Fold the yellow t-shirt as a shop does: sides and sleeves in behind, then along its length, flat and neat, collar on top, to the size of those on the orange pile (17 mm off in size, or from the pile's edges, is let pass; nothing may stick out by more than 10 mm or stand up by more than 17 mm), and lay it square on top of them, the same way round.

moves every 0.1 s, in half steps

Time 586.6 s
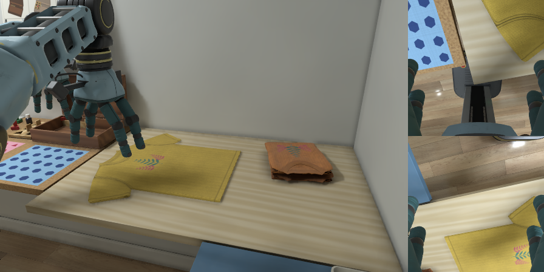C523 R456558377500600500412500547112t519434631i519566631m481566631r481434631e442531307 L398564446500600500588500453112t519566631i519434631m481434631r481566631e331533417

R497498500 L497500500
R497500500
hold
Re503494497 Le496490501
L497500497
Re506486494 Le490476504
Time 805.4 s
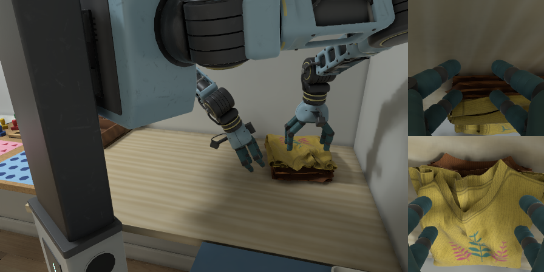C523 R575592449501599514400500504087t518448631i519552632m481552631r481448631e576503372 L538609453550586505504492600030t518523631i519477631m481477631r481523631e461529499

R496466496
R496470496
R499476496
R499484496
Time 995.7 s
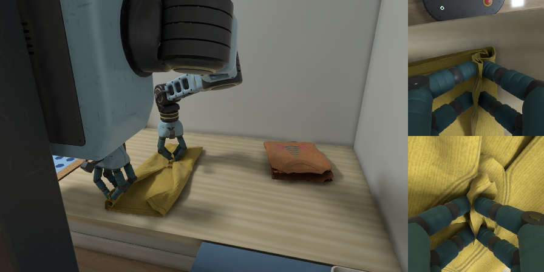C523 R471616477500600500402500480000t519489629i519505627m481506629r481493629e510532417 L444610412500600500408500539000t519510628i519494627m481492628r481508628e370560426

L510520493500496500500e506512489
L507518496
L504518496501498499500
L503512497501498499500
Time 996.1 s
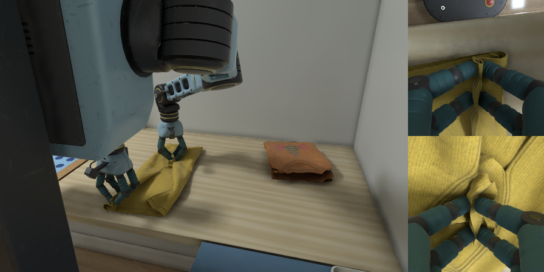C523 R471616477500600500402500480000t519489629i519505627m481506629r481493629e510532417 L445613411500600500407500537000t519510628i519494627m481492628r481508628e371562425

hold
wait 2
Li500530479m500532477r500468477
L497500500t500479488i500529480m500531478r500469478
Lt500485493i500521488m500523487r500477487
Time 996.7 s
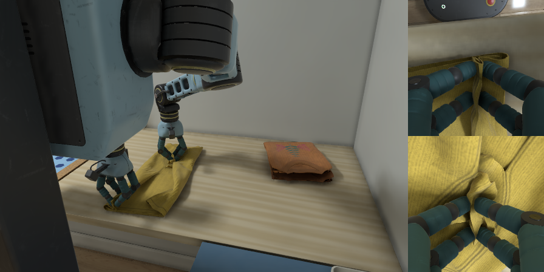C523 R471616477500600500402500480000t519489629i519505627m481506629r481493629e510532417 L445614411500600501407500537000t518510628i519494627m481492628r481508628e370562424

L494502500t501500500i500501499m500503498r500497498
Lt500510503i500486504m500488503r500512503
Lt500512503i500483504m500486503r500515503
Lt500511502m500485503r500515503
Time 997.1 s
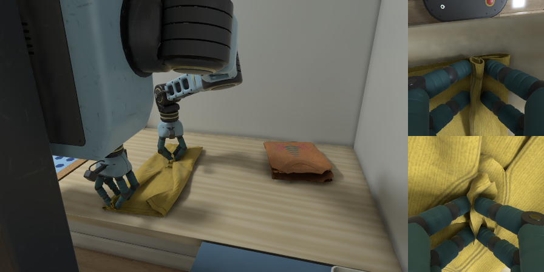C523 R471616477500600500402500480000t519489629i519505627m481506629r481493629e510532417 L444614411500600501407500536017t519518630i519484630m481484630r481516630e369562424

Lt500505501i500493502m500493502r500507502
L500498500t500501500i500498500r500502500
hold
Lm500501500
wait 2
L503502497
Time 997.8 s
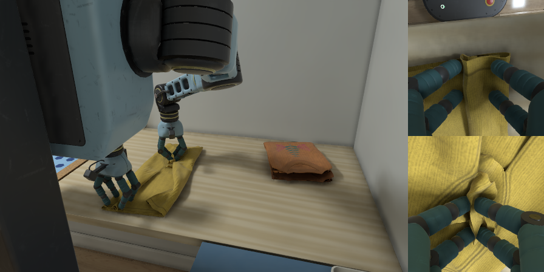C523 R471616477500600500402500480000t519489629i519505627m481506629r481493629e510532417 L444614411500600501407500536028t519522631i519478631m481478631r481522631e369562424

L506504497
L509504494
L511502494500502500500
L514502494
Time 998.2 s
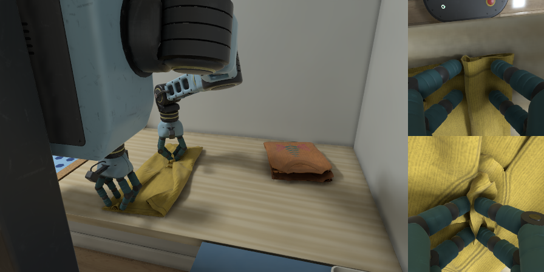C523 R471616477500600500402500480000t519489629i519505627m481506629r481493629e510532417 L446615411500600501407500537028t519522631i519478631m481478631r481522631e371562424

L517500495500504500500
L521500493500504500500
L523500492500504500500
L524500493500504500500
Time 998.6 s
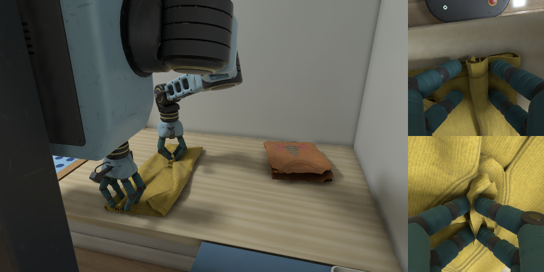C523 R471616477500600500402500480000t519489629i519505627m481506629r481493629e510532417 L449615410500600501408500539028t519522631i519478631m481478631r481522631e374563424

L524500493500506500500
L523500492500506500500
L521498490500506500500
L518500493500506500500
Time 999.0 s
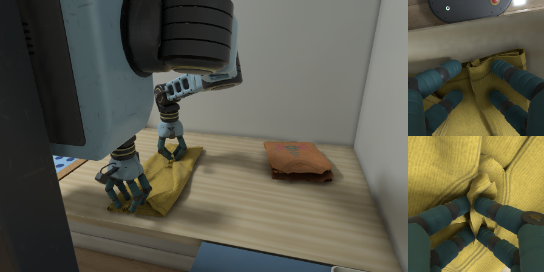C523 R471616477500600500402500480000t519489629i519505627m481506629r481493629e510532417 L453615409500600501409500542028t519522631i519478631m481478631r481522631e378564424

L516500496
L513500496500504500500
L510498496
hold
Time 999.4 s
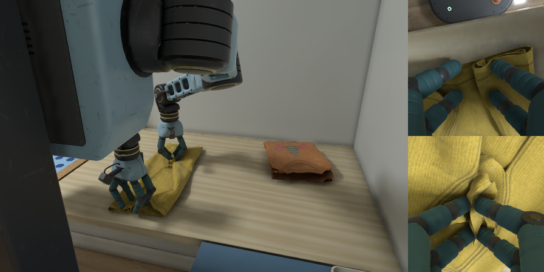C523 R471616477500600500402500480000t519489629i519505627m481506629r481493629e510532417 L455615408500600500410500544028t519522631i519478631m481478631r481522631e381564424

L503500497
hold
hold
L497500500
L494500500
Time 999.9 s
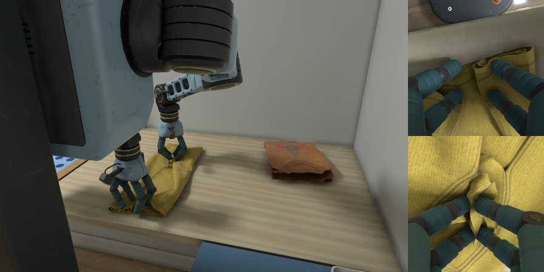C523 R471616477500600500402500480000t519489629i519505627m481506629r481493629e510532417 L455615408500600500410500544028t519522631i519478631m481478631r481522631e381564424

L490500501500498500500
L484498501
L483498503500496500500
L480498503
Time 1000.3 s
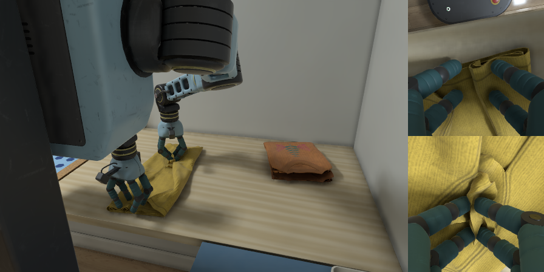C523 R471616477500600500402500480000t519489629i519505627m481506629r481493629e510532417 L453615409500600500410500543028t519522631i519478631m481478631r481522631e379564424

L482500504
L483500503500498500500
L486500503
L487498501500498500500
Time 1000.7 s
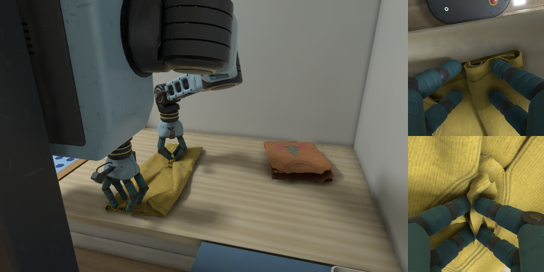C523 R471616477500600500402500480000t519489629i519505627m481506629r481493629e510532417 L450615409500600500409500542028t519522631i519478631m481478631r481522631e375563424

L493492501
L496486501
L499480499
L500476500501502501500
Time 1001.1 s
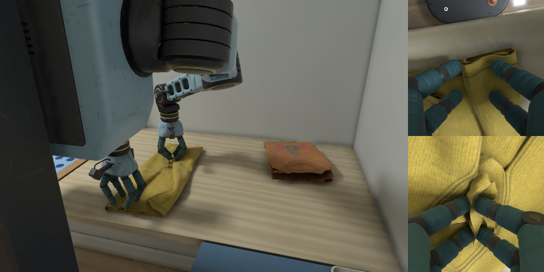C523 R471616477500600500402500480000t519489629i519505627m481506629r481493629e510532417 L449612410500600500409500542028t519522631i519478631m481478631r481522631e374563425

L503474500501506501500
L507474501500508500500m500501499
L518474504500510500500t500495498i500508498m500510497r500492498
L530474507500512500500t500496500i500504500m500504500r500496500
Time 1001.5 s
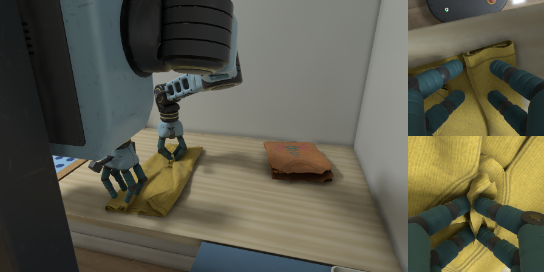C523 R471616477500600500402500480000t519489629i519505627m481506629r481493629e510532417 L450608410500600500411500545026t519521630i519479630m481480631r481521630e376562426

L544476510500516500500t500494499i500508498m500509498r500492498
L549482510500516500500t500487495i500519492m500520491r500481492
L552488510500516500500t500499500i500502500m500502500r500498500
L549496510500516500500t500494499i500510497m500510497r500490497
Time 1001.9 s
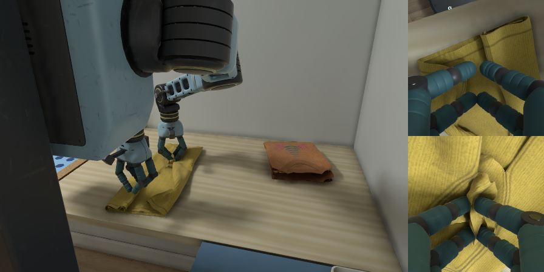C523 R471616477500600500402500480000t519489629i519505627m481506629r481493629e510532417 L458605412500600500415500553003t519511628i519492626m481494626r481508627e384561428

L547500510500516500500t500503504i500493505m500492505r500506505
L545502509501514499500t500496499i500505499m500505499r500495499
L541504507501512499500t500503502i500493503m500492503r500506503
L537506506501512499500m500494502r500505502
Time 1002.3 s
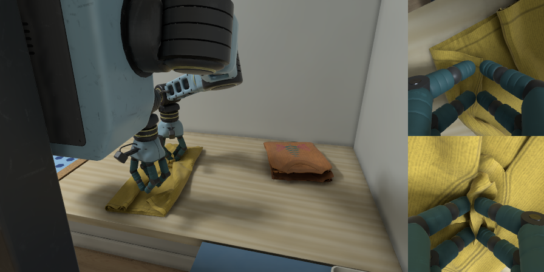C523 R471616477500600500402500480000t519489629i519505627m481506629r481493629e510532417 L466606414500600501421499561006t519512630i519490629m481490629r481510629e392560429

L531508506500510500500
L527510505500508500500
L524510504500506500500
L520510503501506499500
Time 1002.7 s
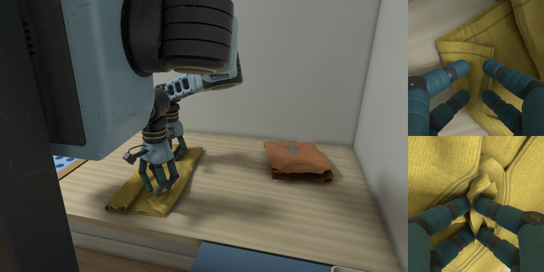C523 R471616477500600500402500480000t519489629i519505627m481506629r481493629e510532417 L471607415499600500424499565012t519514631i519486631m481486631r481514631e397560429

hold
L506502500
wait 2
L499502499
L499508499
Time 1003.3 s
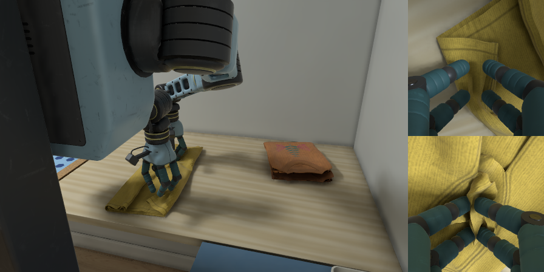C523 R471616477500600500402500480000t519489629i519505627m481506629r481493629e510532417 L472608415500600501425500566012t519514631i519486631m481486631r481514631e398559429

L497514500
L496518501
L496520501
L496522501
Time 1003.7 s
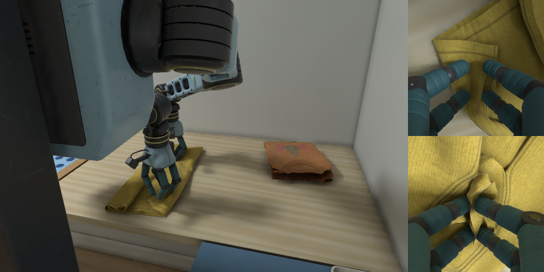C523 R471616477500600500402500480000t519489629i519505627m481506629r481493629e510532417 L472611415500600501425500566012t519514631i519486631m481486631r481514631e397560428

L497524500
L499522499
L500518497
L499512499
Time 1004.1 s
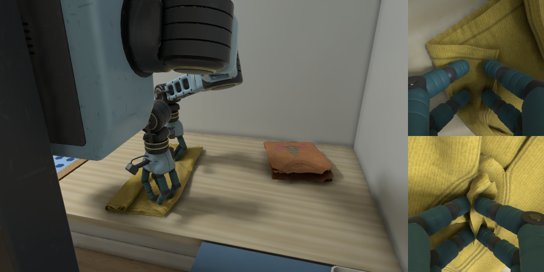C523 R471616477500600500402500480000t519489629i519505627m481506629r481493629e510532417 L472615416500600501425499566012t519514631i519486631m481486631r481514631e396561428

L499508499500498500500
L496504496500496500500
L494502494500492500500t500501500
L493500493500490500500
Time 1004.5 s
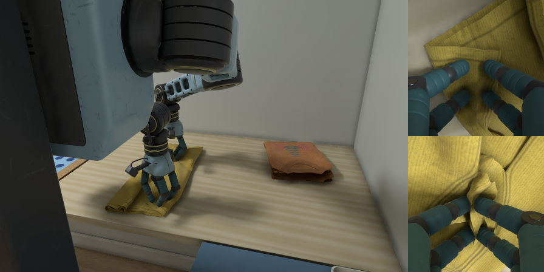C523 R471616477500600501402500480000t519489629i519505627m481506629r481493629e510532417 L471616415500600501424500565012t519514631i519486631m481486631r481514631e396561427

L492500491500488500500
L490500490500486500500i500500501
L489500489500484500500
L487500487500484500500
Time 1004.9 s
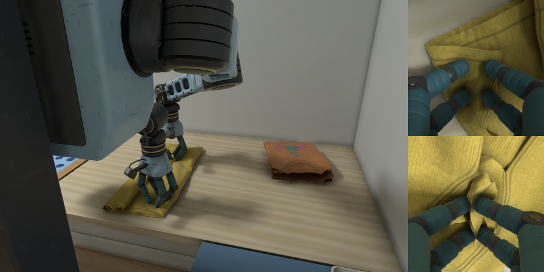C523 R471616477500600500402500480000t519489629i519505627m481506629r481493629e510532417 L470616414500600501418500558013t519515631i519486631m481486631r481514631e394562426

L486500486500482500500i500499500
L486500486500482500500
L487500484500480500500
L487500484500480500500
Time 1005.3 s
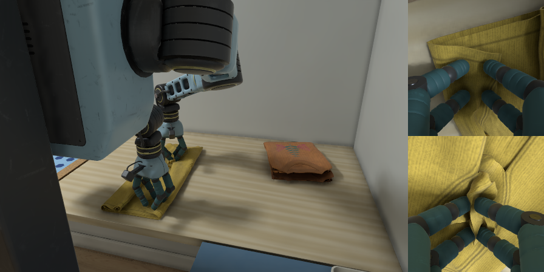C523 R471616477500600500402500480000t519489629i519505627m481506629r481493629e510532417 L467616412500600501413500549013t519515631i519486631m481486631r481514631e392564425

L489500483500482500500
L489502486500484500500
L492502486500488500500
L493500487500490500500
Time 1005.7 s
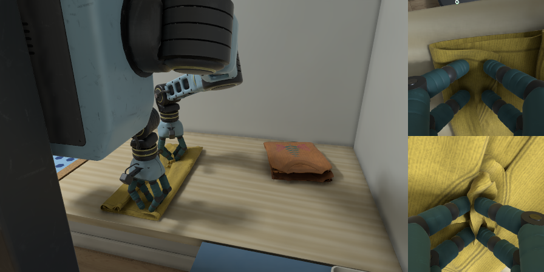C523 R471616477500600500402500480000t519489629i519505627m481506629r481493629e510532417 L465616410500600501409500540013t519515631i519485631m481486631r481514631e390565423

L494500489500490500500e494510486
L494500491499492501500e496514482
L497500494499494501500
L497500497
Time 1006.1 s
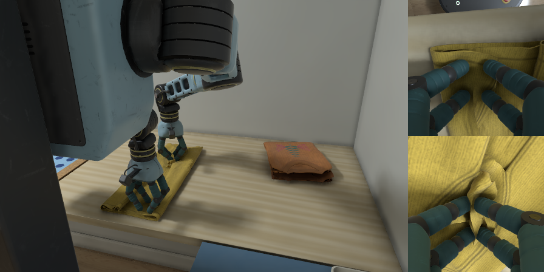C523 R471616477500600500402500480000t519489629i519505627m481506629r481493629e510532417 L464616408500600501406500535013t519515631i519485631m481486631r481514631e390567421

hold
Lr500501500
Lm500499500
hold
R501498496
R503492497
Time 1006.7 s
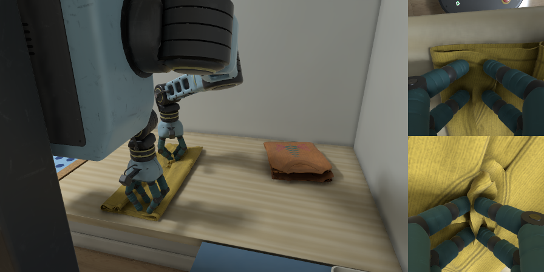C523 R471616476500600500402500480000t519489629i519505627m481506629r481493629e511532417 L464616408500600500406500535013t519515631i519485631m481485631r481514631e390567420

R506488497
R510484496
R513486493
R516492493t500524486i500470479m500468476r500533475
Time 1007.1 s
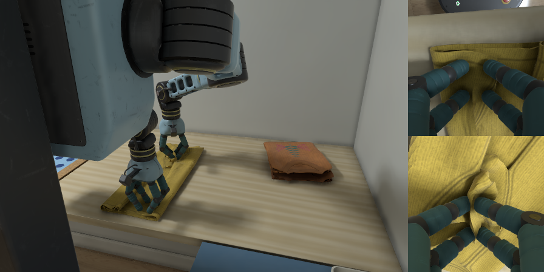C523 R473614476500600501402500480000t519489629i519505627m481506629r481493629e513530417 L464616408500600500406500535013t519515631i519485631m481485631r481514631e390567420

R511498494t500521489i500475484m500472481r500529481
R509500497t500519490i500477486m500475483r500526483
R500500497t500514494i500484492m500482490r500519489 Lm500500501
R496500499t500501499i500501500m500499498r500502498
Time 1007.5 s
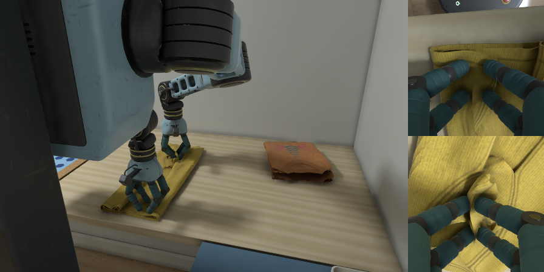C523 R475614476500600501402500480000t519489630i519506627m481507629r481493629e515530417 L464616408500600500406500535013t519515631i519485631m481485631r481514631e390567420

R493500499t500493502i500512504m500511502r500490502
R493496499t500491502i500514504m500513503r500488502 Li500500501
R496488499i500513504m500512503r500488503
R499476499t500497500i500506501m500506501r500494501
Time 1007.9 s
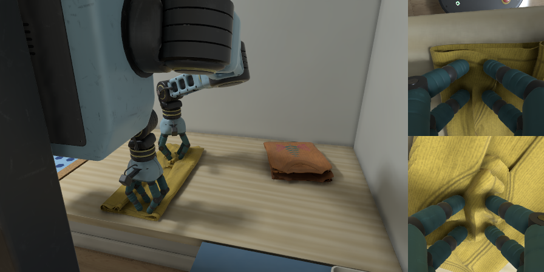C523 R474613476500600500402500480022t519481631i519519631m481519631r481481631e514530417 L464616408500600500406500535013t519515631i519485632m481485632r481514631e390567420

R500468497m500502500r500498500 Lm500500499
R500464497
R500466497501494496500
R503470497501488493500 Li500500499
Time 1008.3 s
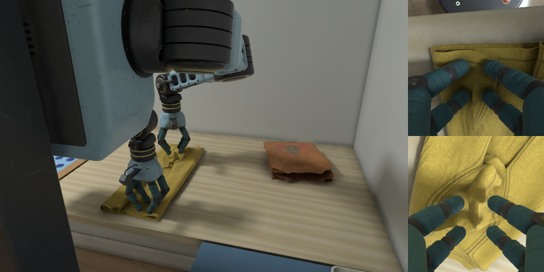C523 R474608476500600501402500480022t519481631i519519631m481519631r481481631e517527417 L464616408500600500406500535013t519515631i519486632m481486631r481515631e390567420

R504472496504482490500
R509474492504480487500
R514474489506478486500
R519476487506476486500
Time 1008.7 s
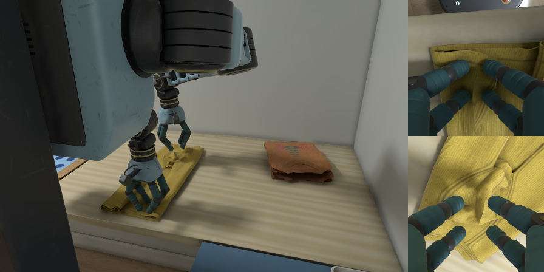C523 R476603475508600504406509467023t519481631i519519631m481519631r481481631e518524417 L464616408500600500406500535013t519515631i519486631m481485631r481515631e390567420

R523478483506476486500
R527482482506476486500
R528486480506480486500
R528490480504482487500
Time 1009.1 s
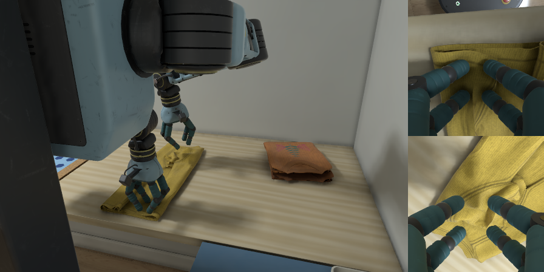C523 R480600472515598510412518455023t519481631i519519631m481519631r481481631e523520417 L464616408500600500406500535013t519515631i519486631m481486631r481515631e390567420

R527492482504484490500
R524494485503486492500e520482495
R521498487501488493500
R517498489501490493500 Li500499501
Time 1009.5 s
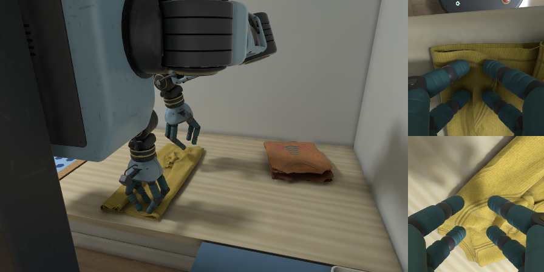C523 R484599470519597513417523449023t519481631i519519631m481519631r481481631e527517416 L464616408500600500406500535013t519515631i519486631m481486631r481515631e390568420

R511498492
hold
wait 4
R501500499
hold
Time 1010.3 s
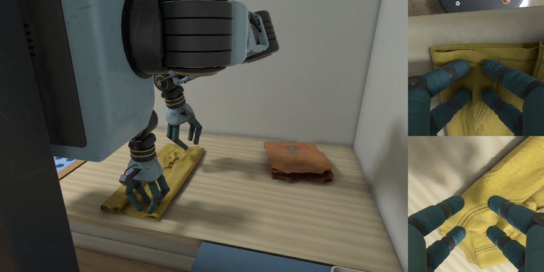C523 R486599469520597514419524447023t519481631i519519631m481519631r481481631e528516415 L464616408500600500406500535013t519515631i519485631m481486631r481515631e390568420

hold
R500500503499496501500t500502499i500496499m500496499r500504499
R500500506497492503500t500512496i500481493m500481493r500518493
R500502511496488507500t500503500i500495499m500495499r500504499 Li500500499
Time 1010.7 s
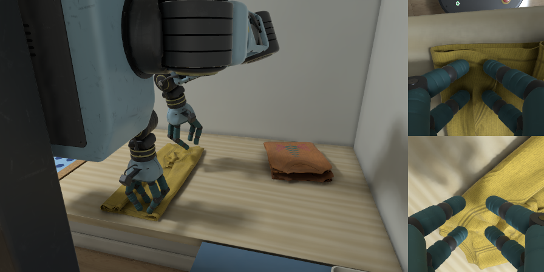C523 R486599470519597513420523445013t519485630i519514630m481514630r481486629e528516415 L464616408500600500406500535013t519515631i519485631m481486631r481515631e390568420

R501504516494486508500t500512496i500482492m500482492r500518492
R501508518493484510500t500497502i500506503m500506503r500495503
R503512520491480508500t500505499i500493498m500493498r500507498 Li500499500
R501518521490478510500t500495503i500509505m500508504r500492504
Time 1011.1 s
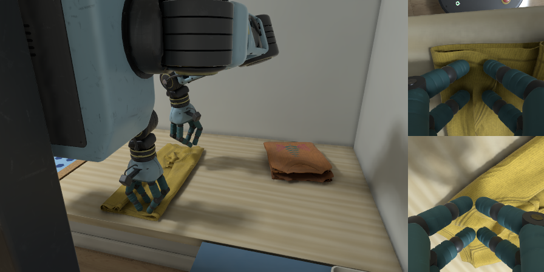C523 R486601473513599510424517437002t519489629i519508628m481508628r481492628e528518415 L464616408500600500406500535013t519515631i519486630m481486631r481515631e390568420

R503524523490476513500i500507503
R501528521490476513500r500493503 Li500500501
R503530520491478511500
R500536514491484508500
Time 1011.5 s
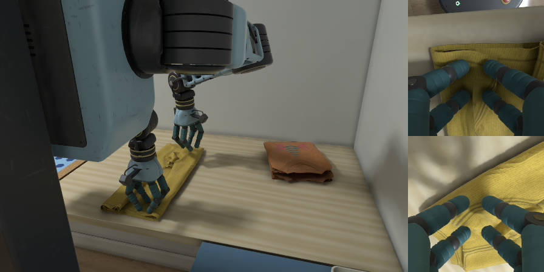C523 R487605477506600506432508427011t519486631i519513631m481514631r481486631e525523415 L464616408500600500406500535013t519515631i519485631m481486631r481515631e390568420

R501540510493490507500
R501540507494494506500
R500536506496494504500
R500522506
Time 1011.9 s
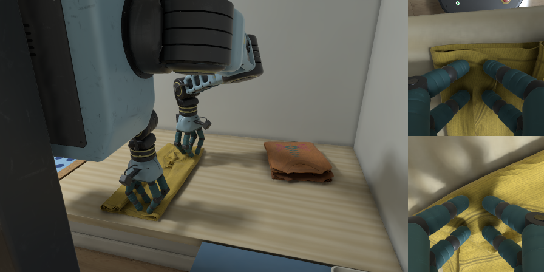C523 R487612479501600501437501422012t519486631i519514631m481514631r481486631e520528416 L464616408500600500406500535013t519515631i519486631m481486631r481515631e390568420

R500510506
R503502509
R504500510
R506500514
